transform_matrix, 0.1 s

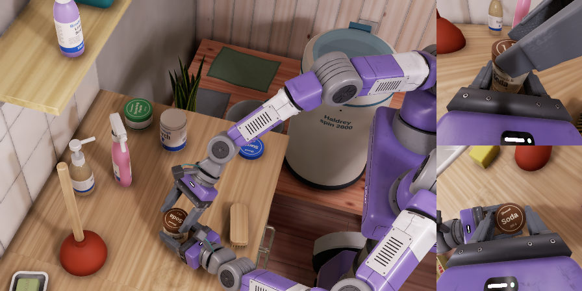R 599 240 95, 39 51 -77, 79 -61 0, 65. L 603 237 37, 82 -52 -24, -53 -85 0, 62. Camera 384 1017 1358, 10 -63 -77, -97 -22 5
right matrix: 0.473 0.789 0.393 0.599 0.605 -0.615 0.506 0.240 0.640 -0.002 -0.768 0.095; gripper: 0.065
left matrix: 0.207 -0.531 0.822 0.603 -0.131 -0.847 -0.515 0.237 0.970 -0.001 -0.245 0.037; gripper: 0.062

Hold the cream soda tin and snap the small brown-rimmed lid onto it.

right matrix: 0.473 0.789 0.393 0.599 0.605 -0.615 0.506 0.240 0.641 -0.002 -0.768 0.095; gripper: 0.052
left matrix: 0.208 -0.532 0.821 0.603 -0.130 -0.847 -0.516 0.237 0.970 0.001 -0.245 0.037; gripper: 0.050
